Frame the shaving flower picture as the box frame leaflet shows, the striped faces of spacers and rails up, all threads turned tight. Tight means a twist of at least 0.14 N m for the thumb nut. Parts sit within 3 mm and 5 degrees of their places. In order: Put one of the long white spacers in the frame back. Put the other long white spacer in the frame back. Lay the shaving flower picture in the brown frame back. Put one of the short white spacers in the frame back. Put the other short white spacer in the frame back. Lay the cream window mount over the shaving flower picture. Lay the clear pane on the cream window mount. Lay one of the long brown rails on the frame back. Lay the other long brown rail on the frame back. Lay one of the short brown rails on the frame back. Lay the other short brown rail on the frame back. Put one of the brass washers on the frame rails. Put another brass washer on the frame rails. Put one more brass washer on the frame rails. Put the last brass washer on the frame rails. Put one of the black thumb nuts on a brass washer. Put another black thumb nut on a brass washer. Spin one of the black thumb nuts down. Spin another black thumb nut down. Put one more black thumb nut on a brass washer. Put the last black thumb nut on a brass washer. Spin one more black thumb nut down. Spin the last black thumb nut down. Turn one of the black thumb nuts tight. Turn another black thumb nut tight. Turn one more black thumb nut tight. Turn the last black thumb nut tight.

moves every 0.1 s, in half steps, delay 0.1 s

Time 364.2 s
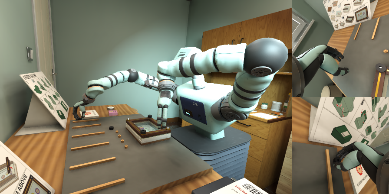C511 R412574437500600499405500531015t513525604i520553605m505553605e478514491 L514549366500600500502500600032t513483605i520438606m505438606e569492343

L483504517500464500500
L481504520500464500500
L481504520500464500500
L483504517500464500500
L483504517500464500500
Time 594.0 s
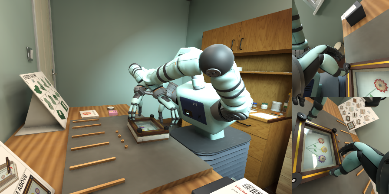C511 R490558419500600500452500412060t513503604i520575605m506576606e483502512 L525555391500600500427500568041t513487604i520434605m505433605e554491355

R491436563500554500500 L535446469500560500500
R487440567500560500500 L535452465500564500500
R485444564502560500500 L531454466500562500500
R487452555502552500500 L527460471500554498500e565486478
R491464542502540500500t500501501 L522470478498540498500e544502474
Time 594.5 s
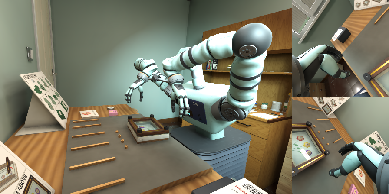C511 R487542436500600499415500447061t513502604i520575605m506576605e491494522 L534542382500600501475499597050t512492604i520429605m505430605e575481351

R495478527502526500500 L514480485498524500500e525508481
R498488513 L505490495500510500500
hold
R500498502
hold
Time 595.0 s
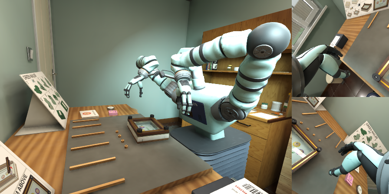C511 R486539440500600500409500458060t513503605i520575605m506576605e493492524 L535539380500600500487500599050t512492604i520429605m505430605e579482348

hold
hold
hold
hold
hold
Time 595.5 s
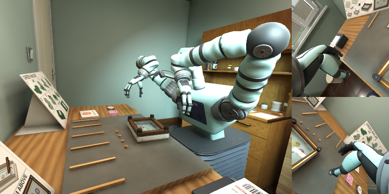C511 R486539440500600500409500457060t513503605i520575605m506576605e493492524 L535539380500600500486500599050t512492604i520429605m505430605e579481348

hold
hold
hold
hold
hold
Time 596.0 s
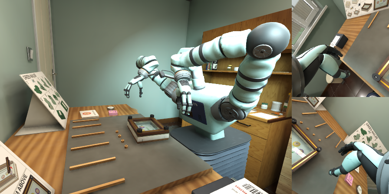C511 R486539440500600500410500457060t513503605i520575605m506576605e493492524 L535539380500600500486500599050t512492604i520429605m505430605e579482348

done
